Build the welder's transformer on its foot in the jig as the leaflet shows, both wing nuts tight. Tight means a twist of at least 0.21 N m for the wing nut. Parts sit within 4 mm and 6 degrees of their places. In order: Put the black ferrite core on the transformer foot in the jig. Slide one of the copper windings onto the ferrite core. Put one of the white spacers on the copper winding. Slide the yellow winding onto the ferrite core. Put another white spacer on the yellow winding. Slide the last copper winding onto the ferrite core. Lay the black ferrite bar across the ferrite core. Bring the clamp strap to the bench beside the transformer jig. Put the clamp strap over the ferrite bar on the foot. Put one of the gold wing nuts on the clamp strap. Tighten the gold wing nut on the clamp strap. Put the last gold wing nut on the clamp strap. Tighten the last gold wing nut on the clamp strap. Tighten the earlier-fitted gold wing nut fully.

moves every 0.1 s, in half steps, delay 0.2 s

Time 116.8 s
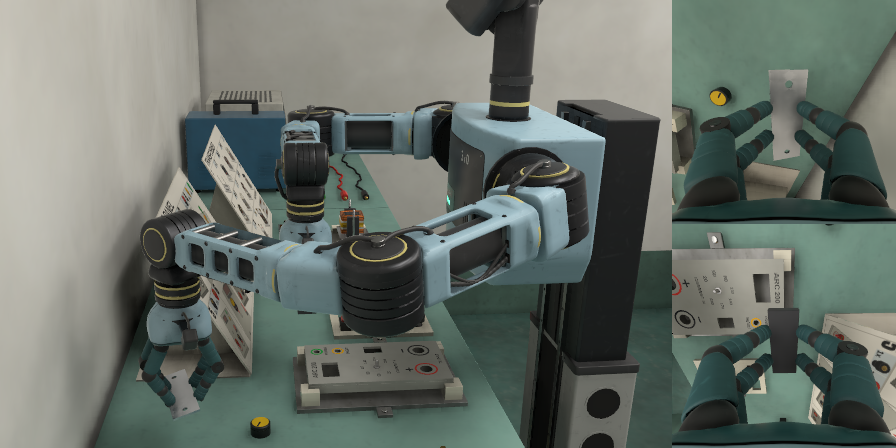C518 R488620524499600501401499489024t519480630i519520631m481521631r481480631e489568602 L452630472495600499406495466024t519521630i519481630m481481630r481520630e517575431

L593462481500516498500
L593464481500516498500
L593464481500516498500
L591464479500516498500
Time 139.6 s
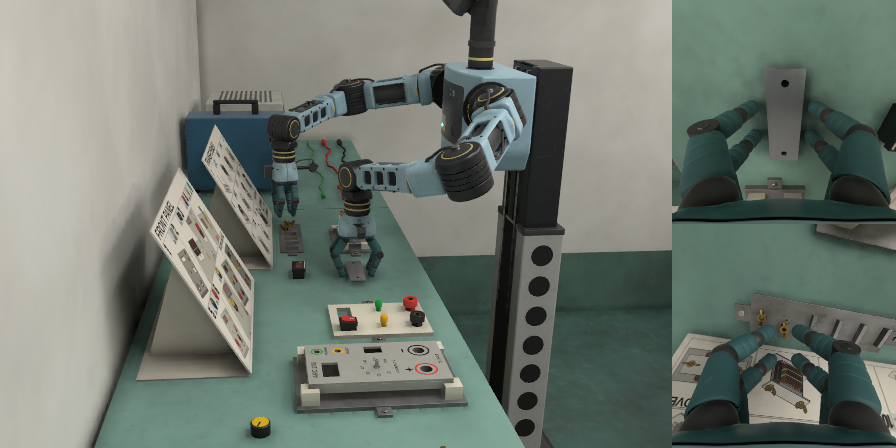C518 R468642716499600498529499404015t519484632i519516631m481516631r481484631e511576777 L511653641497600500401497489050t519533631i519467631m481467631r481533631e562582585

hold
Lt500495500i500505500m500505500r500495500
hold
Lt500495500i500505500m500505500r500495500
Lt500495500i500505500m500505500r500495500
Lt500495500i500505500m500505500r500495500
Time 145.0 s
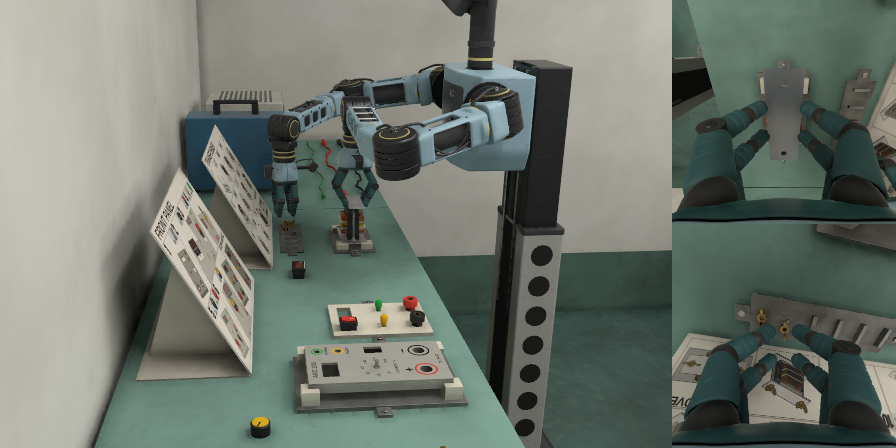C518 R468642716499600498529499404015t519484632i519516631m481516631r481484631e511576778 L510625687497600500401497489032t519524630i519475631m481476631r481524631e530579614

L501516542
L503522520
L504516506
L502508500
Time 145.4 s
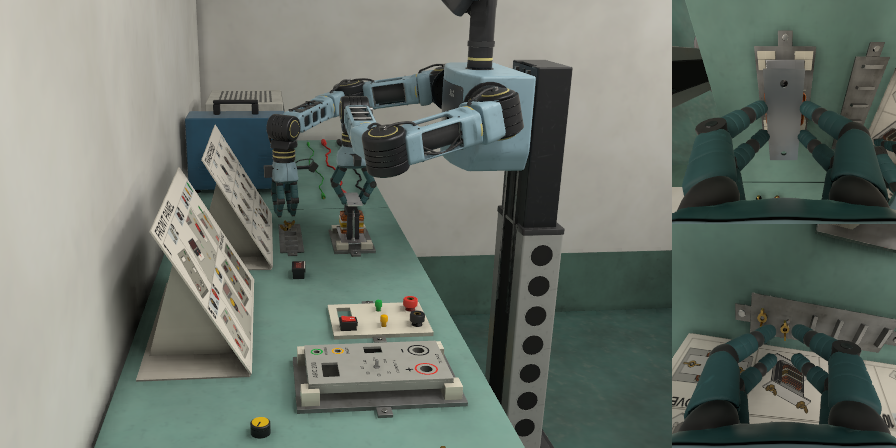C518 R468642716499600498529499404015t519484632i519516631m481516631r481484631e511576778 L510628695497600500401497489032t519524630i519475631m481476631r481524631e527581622

hold
hold
hold
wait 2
L502498496
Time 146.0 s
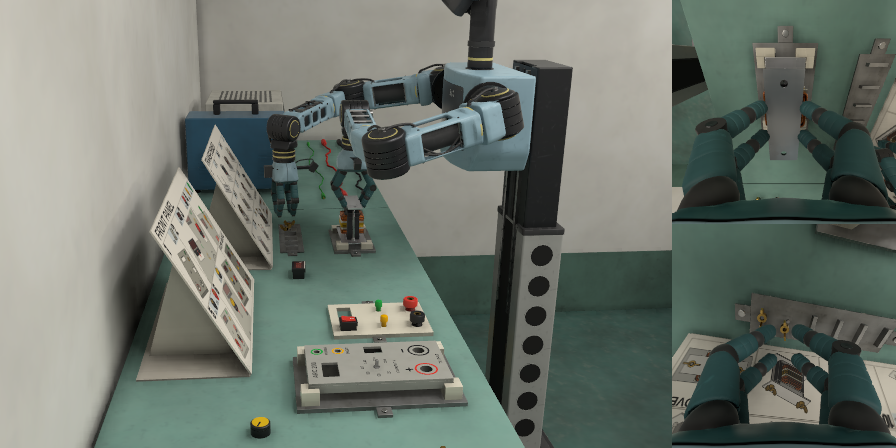C518 R468642716499600498529499404015t519484632i519516631m481516631r481484631e511576778 L510629695496600500401496489032t519524630i519475631m481476631r481524631e527581621

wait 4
L502500500
L500500502
L500502502
L500504502
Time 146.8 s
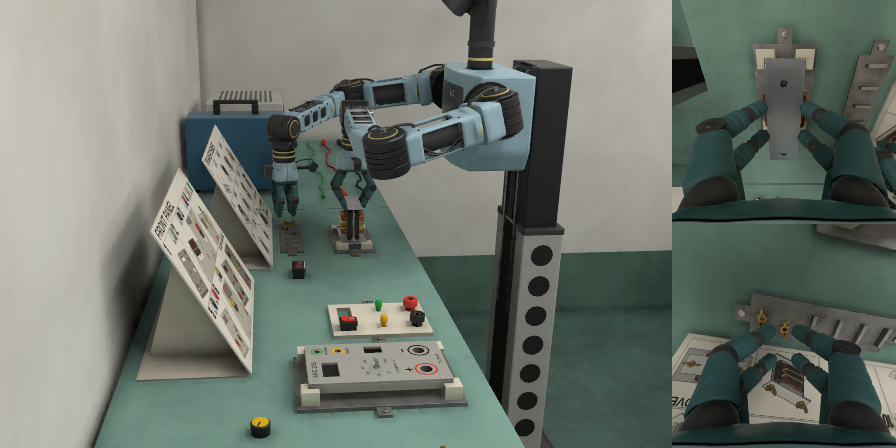C518 R468642716499600498529499404015t519484632i519516631m481516631r481484631e511576778 L510629695496600500401496489032t519524630i519475631m481476631r481524631e527581621

L500506502
L500508500
L502508500
L502508500
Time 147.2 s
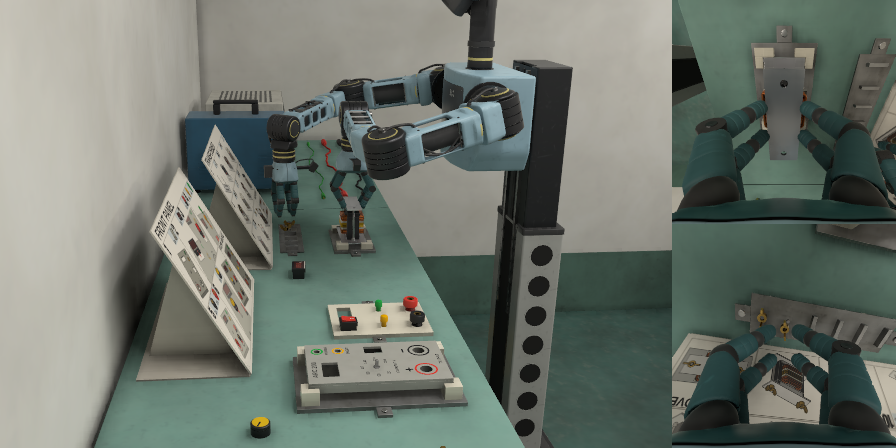C518 R468642716499600498529499404015t519484632i519516631m481516631r481484631e511576778 L509630695497600500401497489032t519524630i519475631m481476631r481524631e527582622

L502508500
L502508500
L502508500
L502508500
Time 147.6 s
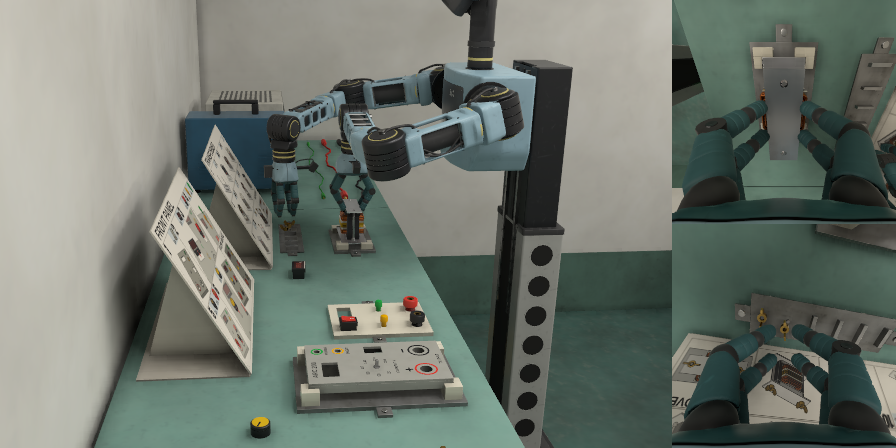C518 R468642716499600498529499404015t519484632i519516631m481516631r481484631e511576778 L509631695496600500401496489032t519524630i519475631m481476631r481524631e527582622

L502508500
hold
L502498500
hold
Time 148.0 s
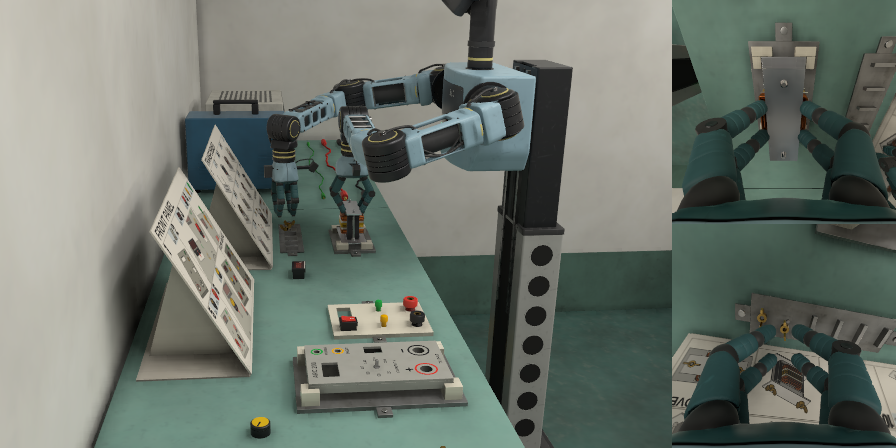C518 R468642716499600498529499404015t519484632i519516631m481516631r481484631e511576778 L509633696496600500401496489032t519524630i519476631m481476631r481524631e528583622

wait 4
L502500498t500496499i500507498m500507498r500493498
Lt500499500i500501500m500501500r500499500
Lt500502500i500498500m500498500r500502500
Lt500504500i500496500m500496500r500504500
Lt500508500i500492500m500492500r500508500
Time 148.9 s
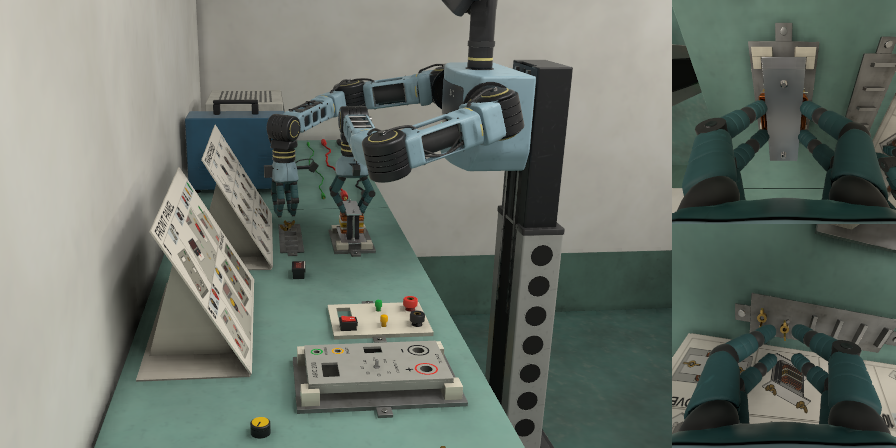C518 R468642716499600498529499404015t519484632i519516631m481516631r481484631e511576778 L509632695496600500401496489035t519525631i519474631m481474631r481525631e528583621

Lt500510500i500490500m500490500r500510500
Li500493500m500493500
hold
Lr500502500
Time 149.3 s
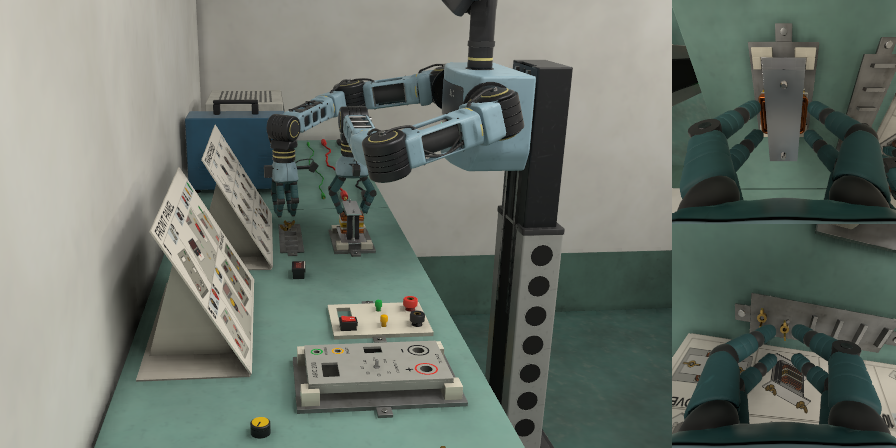C518 R468642716499600498529499404015t519484632i519516631m481516631r481484631e511576778 L509633695496600500401496489053t519535631i519466631m481466631r481534631e528583621

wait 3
L502492500
L502472500
L502454496
L504440486
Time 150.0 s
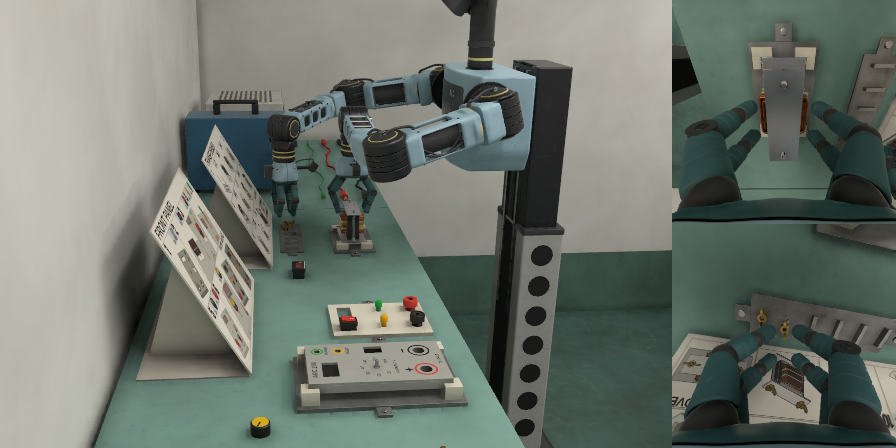C518 R468642716499600498529499404015t519484632i519516631m481516631r481484631e511576778 L509632695496600500401496489055t519536631i519465631m481465631r481536631e527582621

L507442466
L508456442
L511472420
L511484406
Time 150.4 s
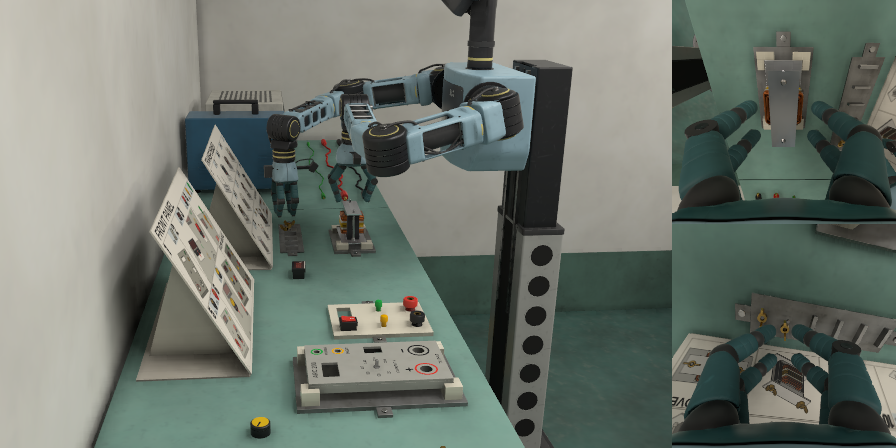C518 R468642716499600498529499404015t519484632i519516631m481516631r481484631e511576778 L510623692496600500401496489055t519536631i519465631m481465631r481536631e528578617

L513490402
L513492400
L513494400
L513494400
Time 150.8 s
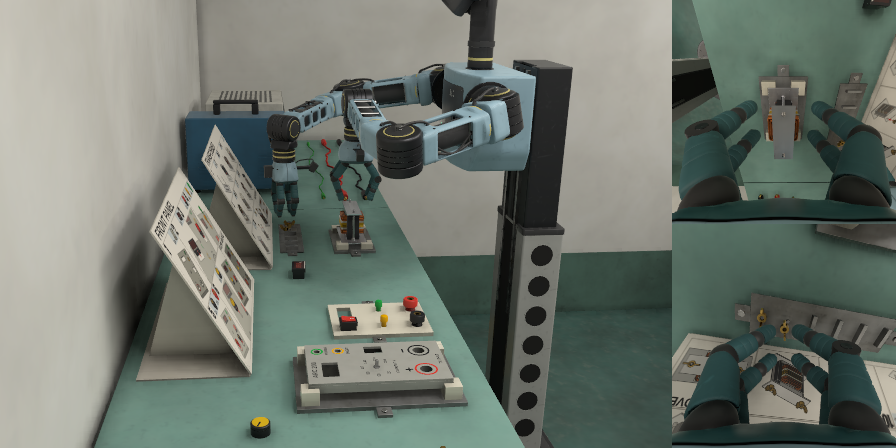C518 R468642716499600498529499404015t519484632i519516631m481516631r481484631e511576778 L511620677496600501401496489055t519536631i519465631m481465631r481536631e537577603

L513494400
L513492400
L513492400
L511492400
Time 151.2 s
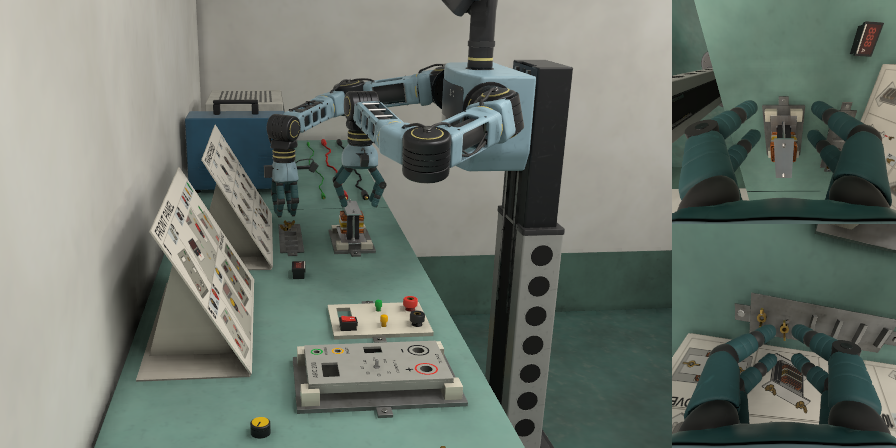C518 R468642716499600498529499404015t519484632i519516631m481516631r481484631e511576778 L513619659496600501401496489055t519536631i519465631m481465631r481536631e550575590

L511492408
L510492426
L508494450
L505496474
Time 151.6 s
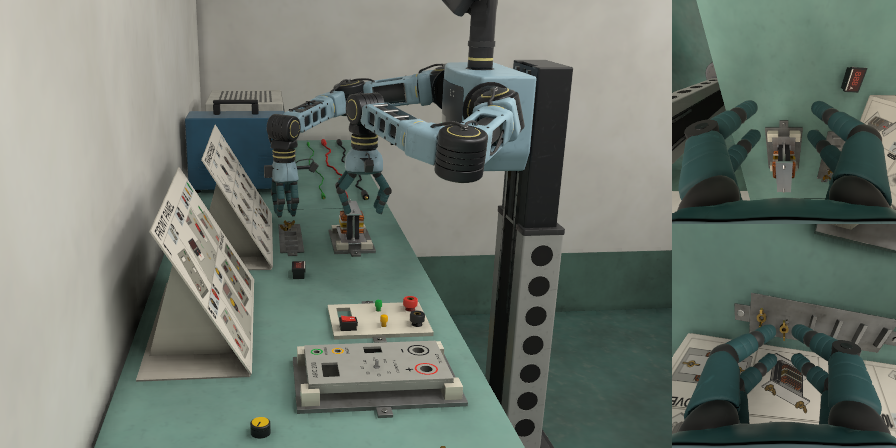C518 R468642716499600498529499404015t519484632i519516631m481516631r481484631e511576778 L515617643496600501401496489055t519536631i519465631m481465631r481536631e564572582

hold
hold
hold
hold
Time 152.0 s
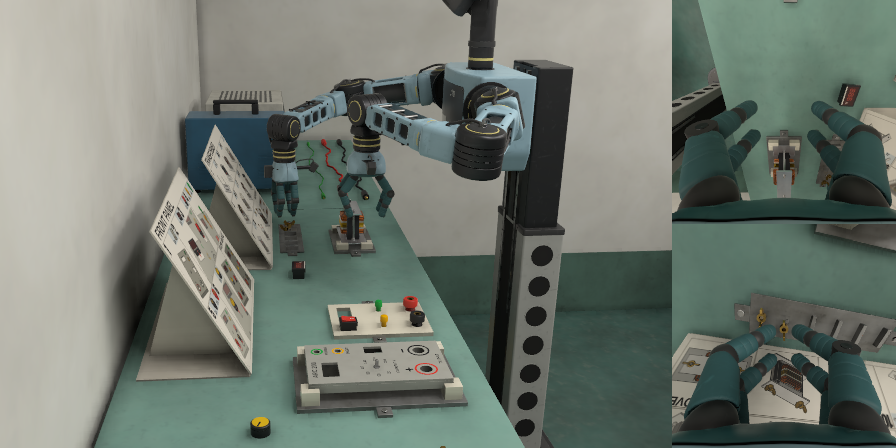C518 R468642716499600498529499404015t519484632i519516631m481516631r481484631e511576778 L515617638496600500401497489055t519536631i519465631m481465631r481536631e567571581

hold
hold
L502500504
hold
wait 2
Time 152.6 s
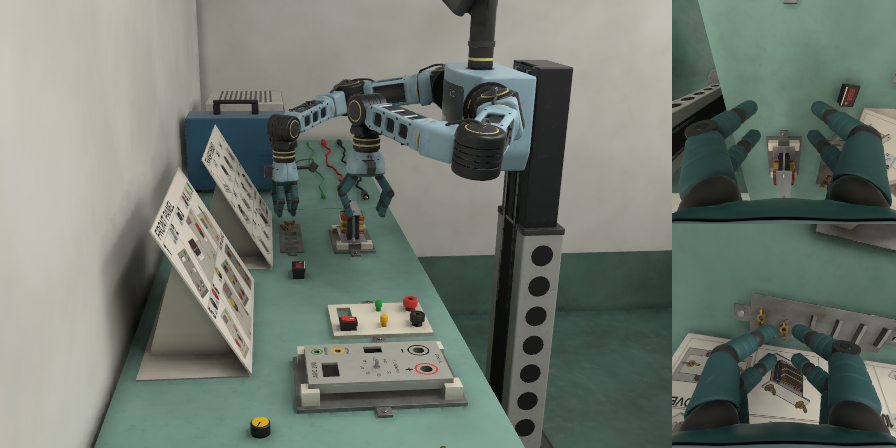C518 R468642716499600498529499404015t519484632i519516631m481516631r481484631e511576778 L515617638496600500401496489055t519536631i519465631m481465631r481536631e567571581

R502504502
R504510502 L502498502
R504518502
R504524502
R502528502
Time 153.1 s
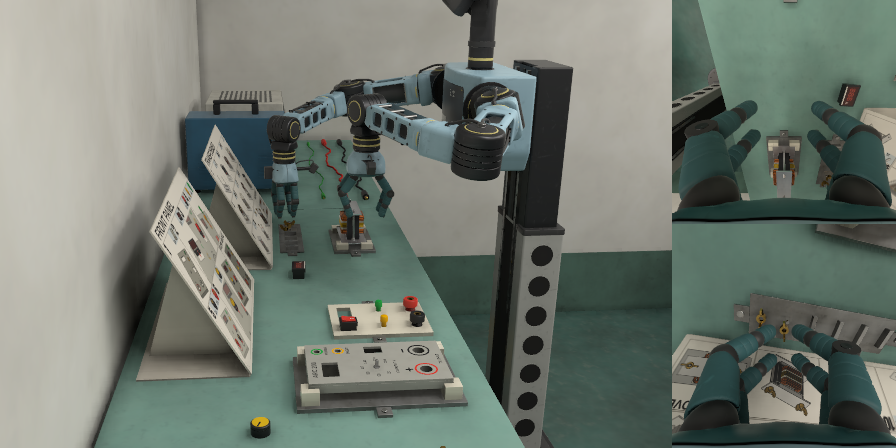C518 R468644716499600498529499404015t519484632i519516631m481516631r481484631e511577777 L515617638496600500401496489055t519536631i519465631m481465631r481536631e566571581

R502530502
R504528500
R504526500
R504522502
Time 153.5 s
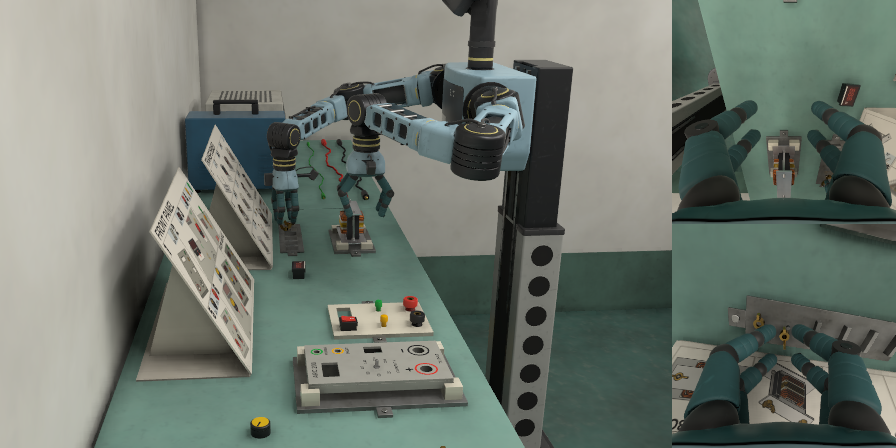C518 R468649716499600498529499404015t519484632i519516631m481516631r481484631e512579777 L515617638496600500401496489055t519536631i519465631m481465631r481536631e566571581

R504516502
hold
R502502502
R502500502
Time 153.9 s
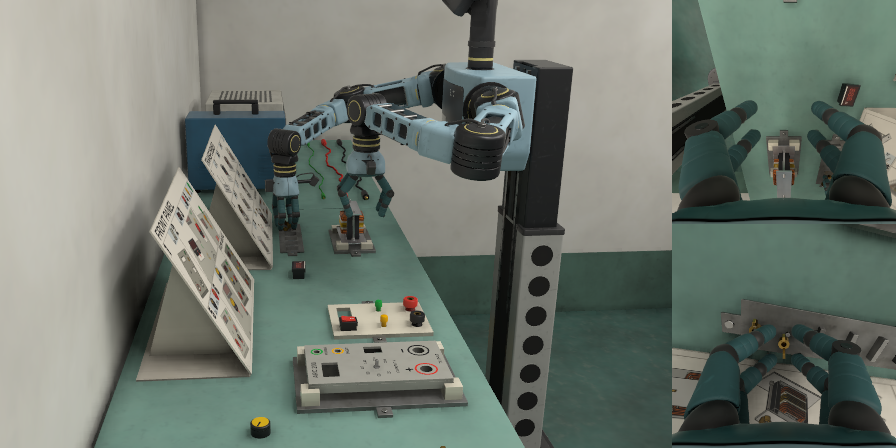C518 R468652716499600498529499404015t519484632i519516631m481516631r481484631e512581776 L515617638496600500401496489055t519536631i519465631m481465631r481536631e566571581

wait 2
Rt500506500i500494500m500495500r500505500
hold
Rt500506500i500494500m500495500r500505500
Rt500506500i500494500m500495500r500505500
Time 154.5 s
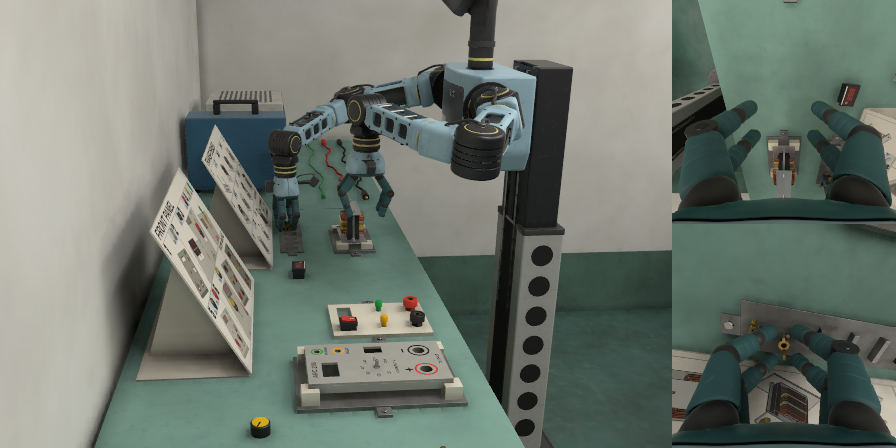C518 R468652716499600498529499404006t519489632i519511631m481512631r481488631e512581776 L515617638496600500401496489055t519536631i519465631m481465631r481536631e566571581

Rt500506500i500494500m500495500r500505500
Ri500495500m500495500r500505500
Rt500502499i500498499
Rt500504497i500494497m500494497r500506497
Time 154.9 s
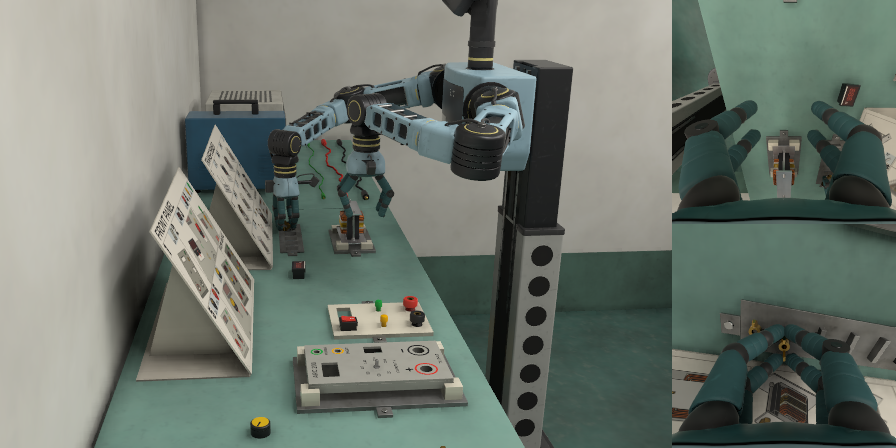C518 R468652716499600498529499404000t519495632i519506632m481509631r481492632e512581776 L515617638496600500401496489055t519536631i519465631m481465631r481536631e566571581

Rt500507496i500489494m500489494r500511494
Rt500509495i500486492m500485492r500515492
Rt500507496i500489494m500489494r500511494
Rt500506497i500490495m500490495r500510495
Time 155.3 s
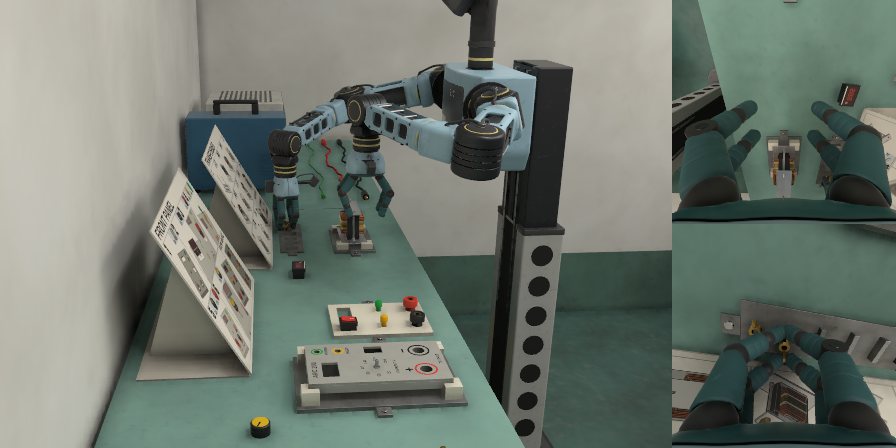C518 R468652716499600498529499404000t519496630i519505630m481507631r481493631e512581776 L515617638496600500401496489055t519536631i519465631m481465631r481536631e566571581

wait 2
R502496502
R502492502
R502486502
R502482500
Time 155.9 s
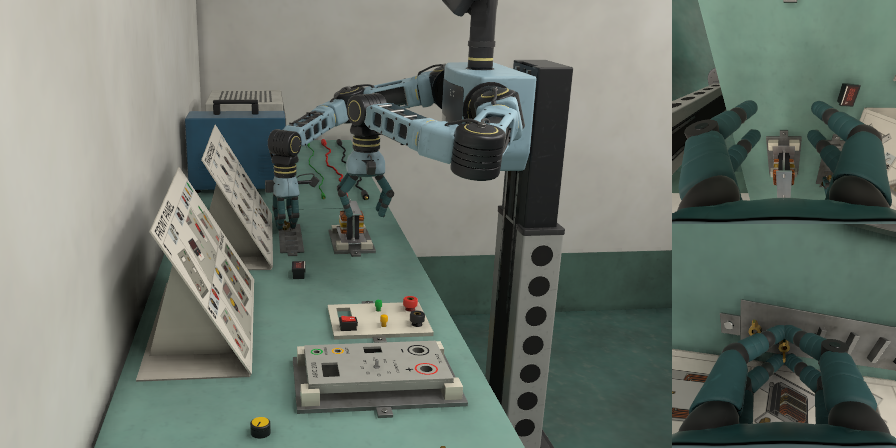C518 R468652716499600498529499404000t519496630i519505630m481507631r481493631e512581776 L515617638496600500401496489055t519536631i519465631m481465631r481536631e566571581

R502480500
R502482500
R502482502
R502482502
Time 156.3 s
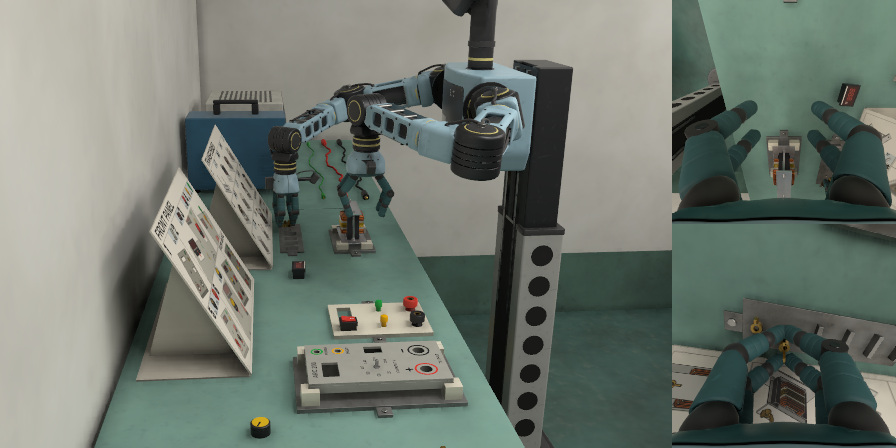C518 R468649716499600498529499404000t519496630i519505630m481507631r481493631e512579777 L515617638496600500401496489055t519536631i519465631m481465631r481536631e566571581

R502484502
R502488502
hold
hold
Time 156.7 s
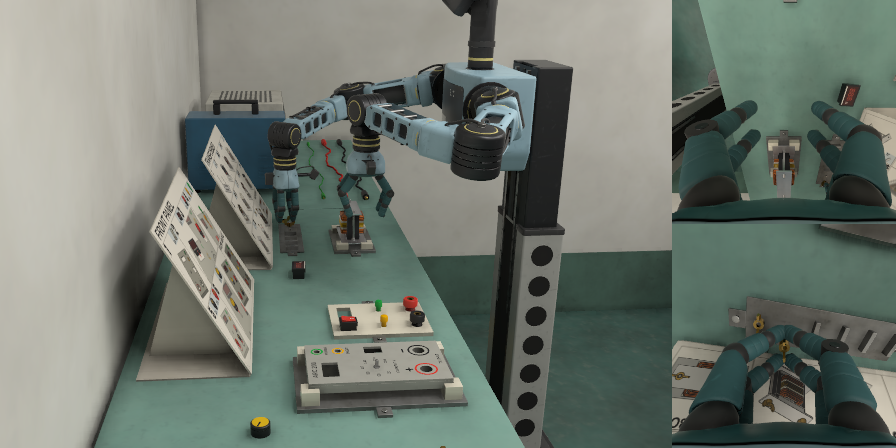C518 R468647716499600498529499404000t519496630i519505630m481507631r481493631e512578777 L515617638496600500401496489055t519536631i519465631m481465631r481536631e566571581

hold
R504490498500492500500
R506482496500482500500
R510472494500472500500
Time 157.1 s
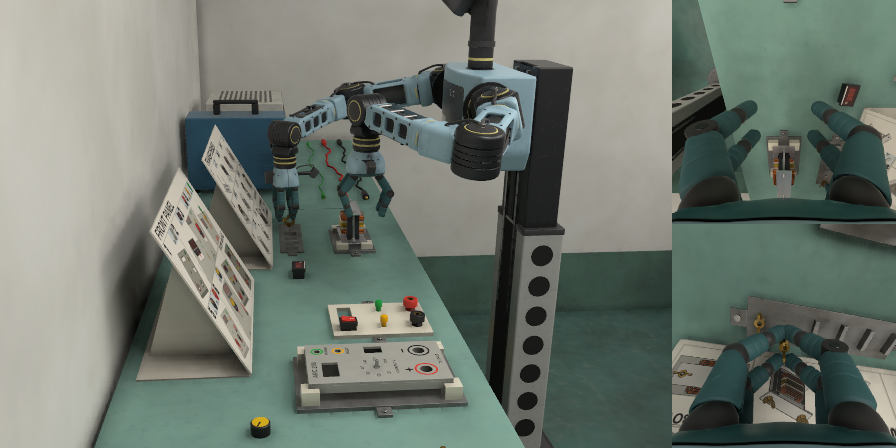C518 R468646716499600498530499405000t519496630i519505630m481507631r481493631e512578777 L515617638496600500401496489055t519536631i519465631m481465631r481536631e566571581

R514464494500466500500
R514460492500460500500
R514458492500460500500e496476500
R514458494500458500500
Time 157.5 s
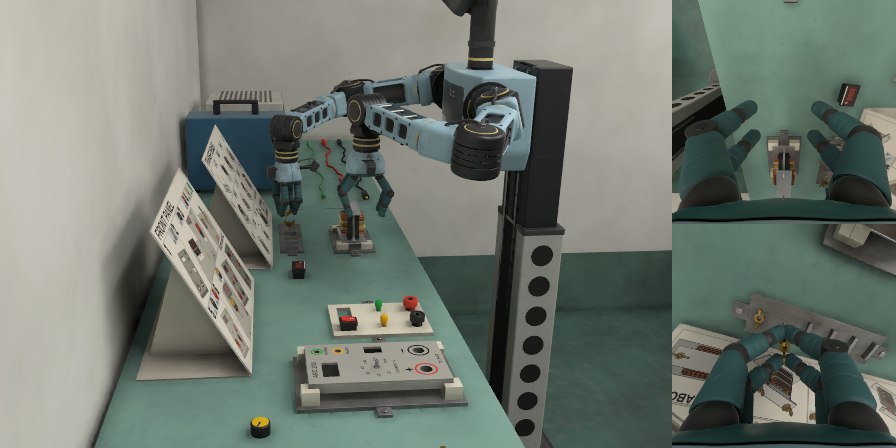C518 R470641715499600498547499412000t519496630i519505630m481507631r481493631e511576778 L515617638496600500401496489055t519536631i519465631m481465631r481536631e566571581

R514460494500458500500
R514460494500458500500
R514460492500460500500
R514460492500460500500
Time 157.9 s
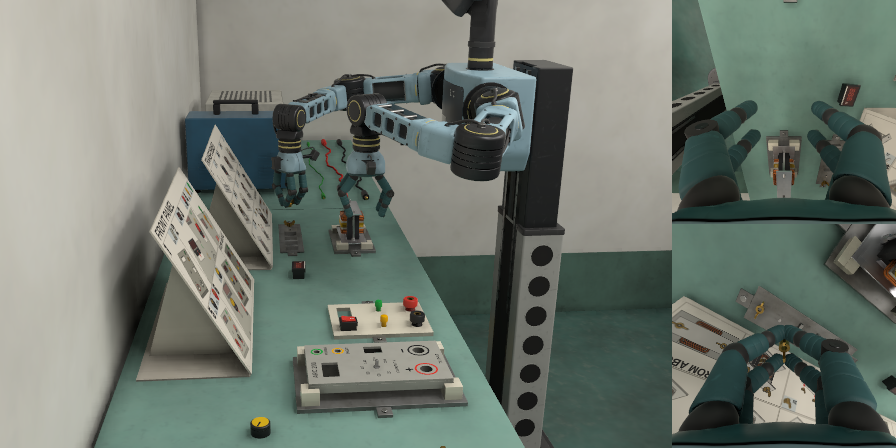C518 R472634714499600498568499426000t519496630i519505630m481507631r481493631e511572779 L515617638496600500401497489055t519536631i519465631m481465631r481536631e566571581

R516464491500460500500
R518468491500458500500
R520472489500458500500
R522476487500458500500
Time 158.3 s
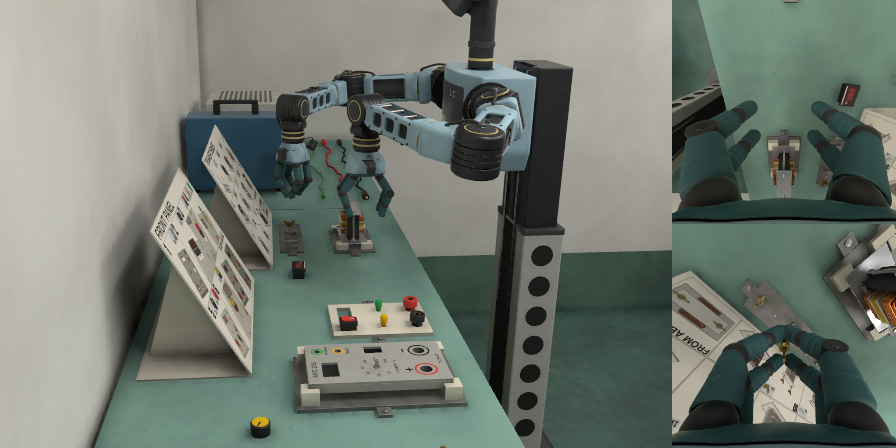C518 R474627712500600498583499445000t519496630i519505630m481507631r481493631e511570779 L515617638496600500401496489055t519536631i519465631m481465631r481536631e566571581

R527480483500460498500
R529486481500460498500
R531490481500460500500e498490490
R533492479500458500500 Le500496500
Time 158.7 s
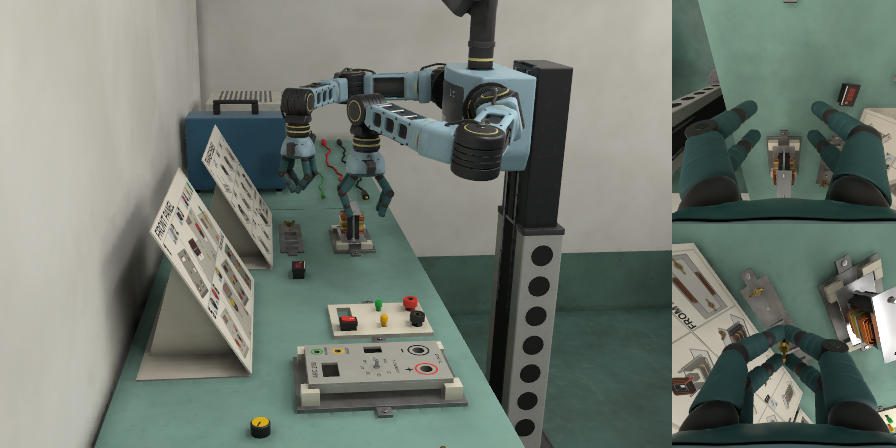C518 R479624709501600498595499470000t519496630i519505630m481507631r481493631e510568778 L515617638496600500401496489055t519536631i519465631m481465631r481536631e566571581

R535494479500458500500
R535496479500458500500
R535494477500460500500 L502498502
R535496479500460500500
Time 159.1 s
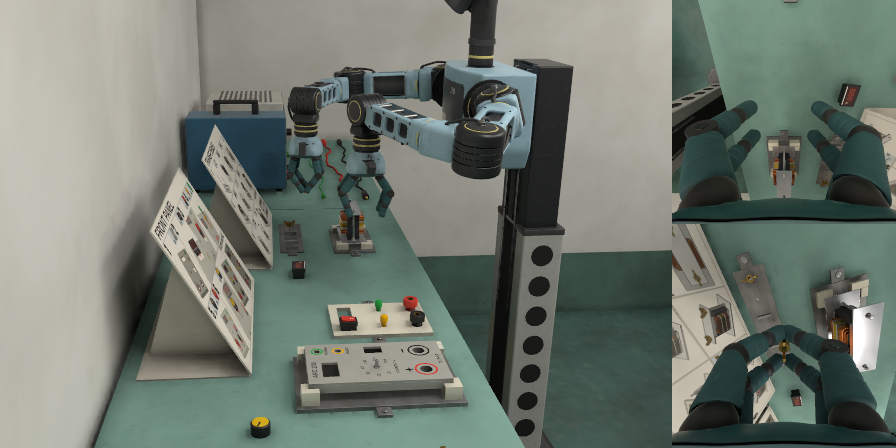C518 R483623706501600498600499491000t519496630i519505630m481507631r481493631e510568776 L515617638496600500401497489055t519536631i519465631m481465631r481536631e567571581

R535496479500460500500e496494488
R535496479500458500500 Le498500500
R535496479500458498500
R535494479498458498500
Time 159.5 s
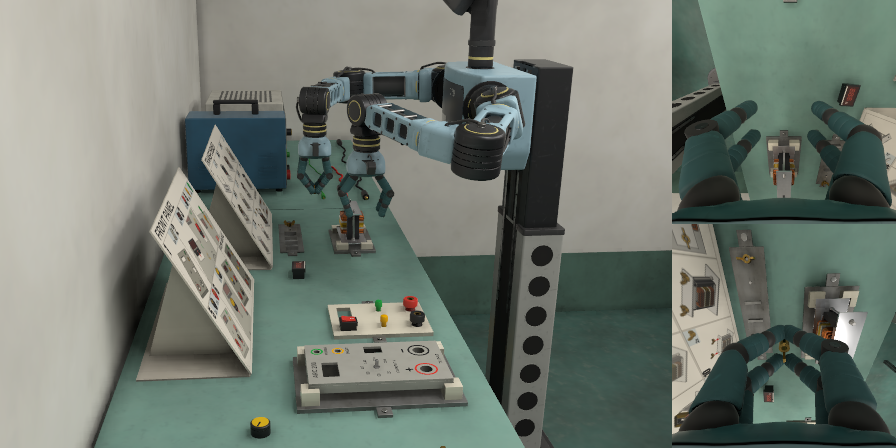C518 R489622702501600499598499519000t519496630i519505630m481507631r481493631e510567774 L515617638496600500401496489055t519536631i519465631m481465631r481536631e566572581

R535496479498460498500
R535496479498460500500
R533496479500460500500
R535496479500458500500
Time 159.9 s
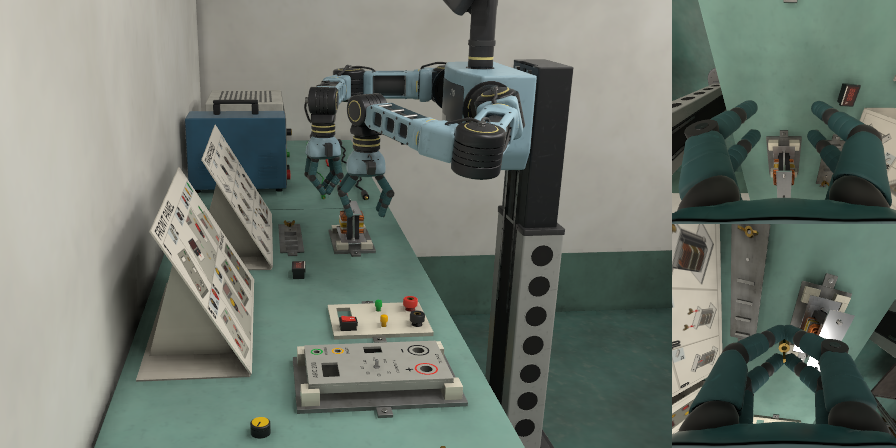C518 R494622698502600499592499539000t519496630i519505630m481507631r481493631e509566772 L515617638496600500401496489055t519536631i519465631m481465631r481536631e567571581

R535496479500458500500
R535496479500458500500
R535496479500460500500
R535496479500460500500
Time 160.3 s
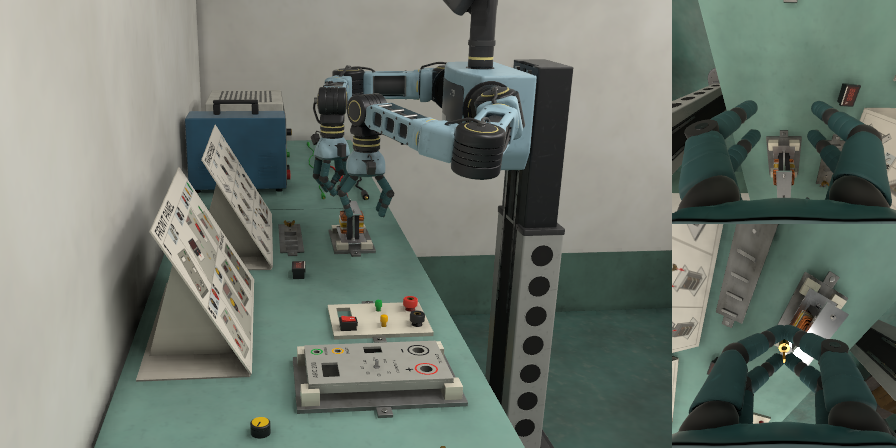C518 R499621694502600500579499561000t519496630i519505630m481507631r481493631e509566769 L515617638496600500401496489055t519536631i519465631m481465631r481536631e567571581

R535496479498460500500
R533496479498458500500
R533498479500458500500
R533498481500458500500
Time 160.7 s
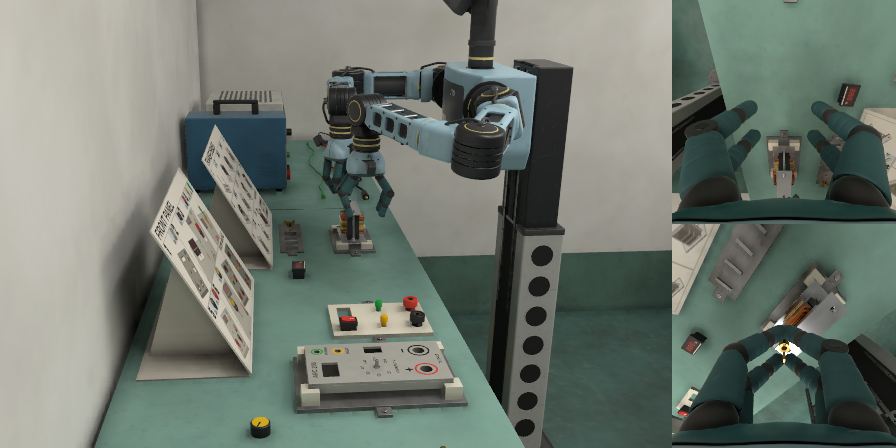C518 R504621690502600500562499578000t519496630i519505630m481507631r481493631e509566765 L515617638496600500401496489055t519536631i519465631m481465631r481536631e566571581

R531502481500460500500
R526506485500460500500
R520512489500458500500
R512518494498458500500
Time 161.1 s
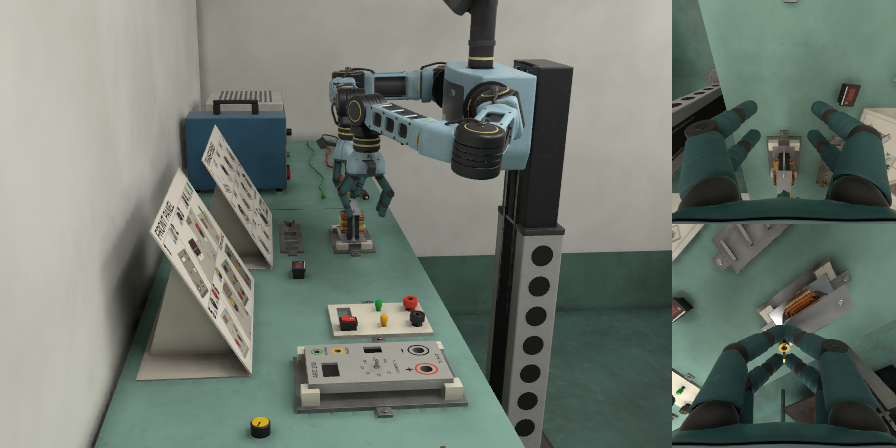C518 R509621686502600501538498592000t519496630i519505630m481507631r481493631e509567762 L515617638496600500401496489055t519536631i519465631m481465631r481536631e566571581

R506524498498460500500
R502522502498468500500t500507497i500489494m500488494r500512494
R502516502500476500500t500508496i500487493m500487493r500513493
Rt500507497i500489494m500488494r500512494
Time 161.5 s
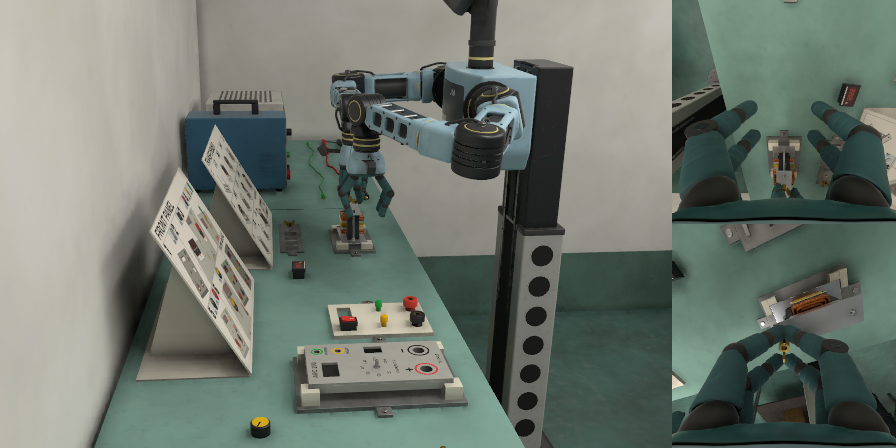C518 R510625685502600501519499598000t519496630i519505630m481507631r481493631e509569761 L515617638496600500401496489055t519536631i519465631m481465631r481536631e566571581

R502504502i500490495m500490495r500510495
Rt500506498
hold
hold
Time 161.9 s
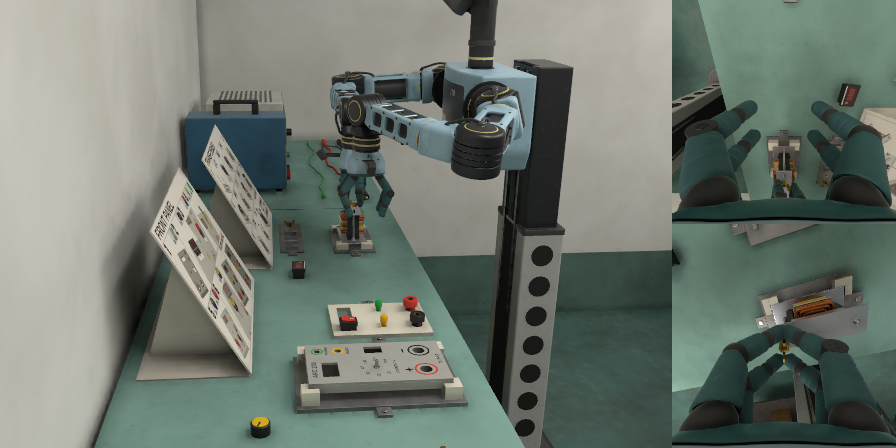C518 R510626685502600501513499599000t519496631i519505630m481507630r481493630e509569761 L515617638496600500401496489055t519536631i519465631m481465631r481536631e566571581

hold
R502502504500500498500
R502504504498500496500
R500506504498500494500
R500506506498500494500
R500506506498500494500
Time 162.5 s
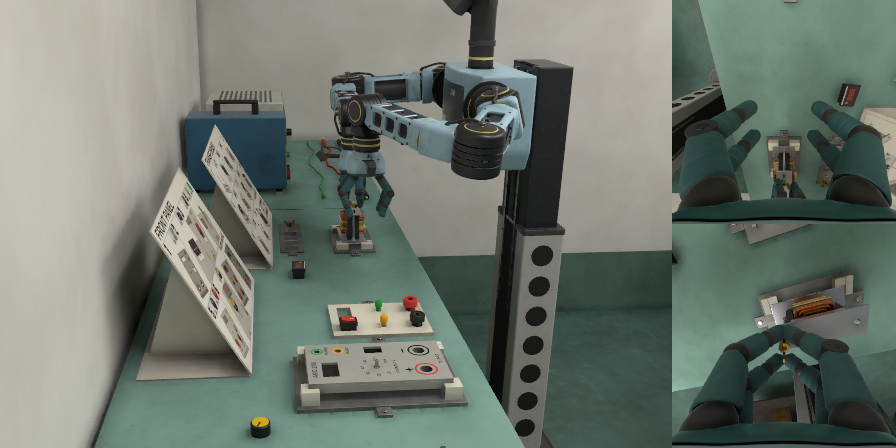C518 R510627685504600501513499599000t519496631i519505630m481507630r481493630e509570761 L515617638496600500401496489055t519536631i519465631m481465631r481536631e566571581

R500504504498500494500
R502504504
hold
hold
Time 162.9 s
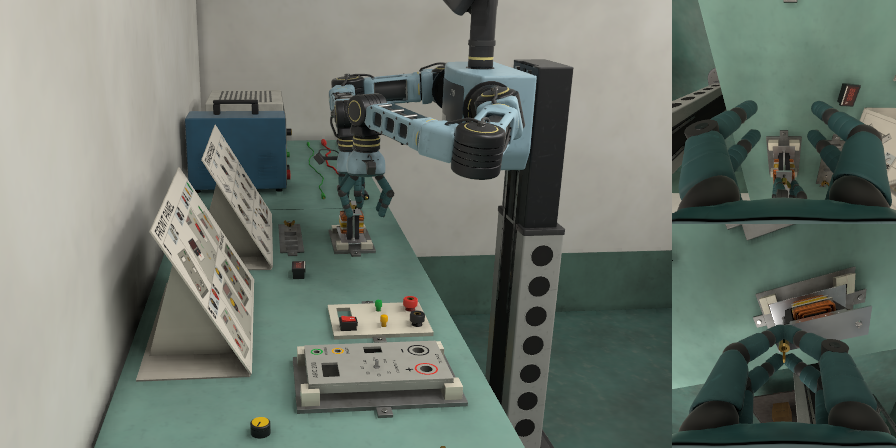C518 R509628686508600500513499599000t519496631i519505630m481507630r481493630e509571762 L515617638496600500401496489055t519536631i519465631m481465631r481536631e566571581

R502498502
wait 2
R502500502
hold
R502502502
hold
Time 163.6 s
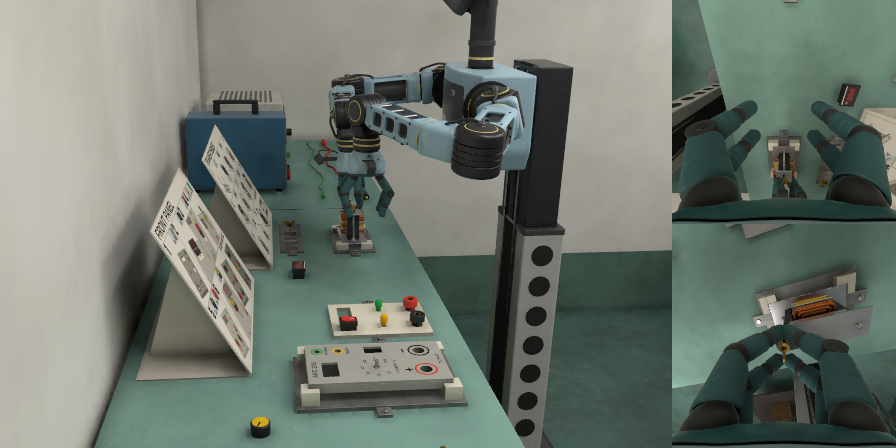C518 R510628686508600500513499599000t519496631i519505630m481507630r481493630e509571762 L515617638496600500401496489055t519536631i519465631m481465631r481536631e566571581

hold
R500500502
hold
R502502502
hold
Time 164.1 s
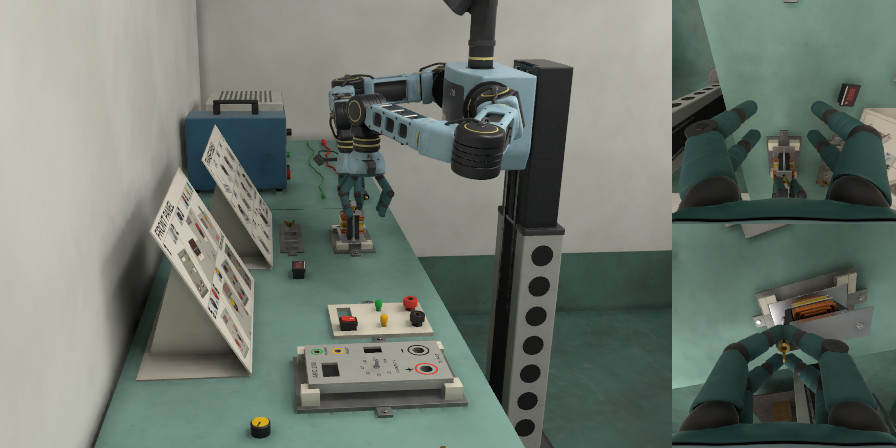C518 R509629686508600500513499599000t519496631i519505630m481507630r481493630e509571762 L515617638496600500401496489055t519536631i519465631m481465631r481536631e566571581

hold
R502500502
hold
hold
hold
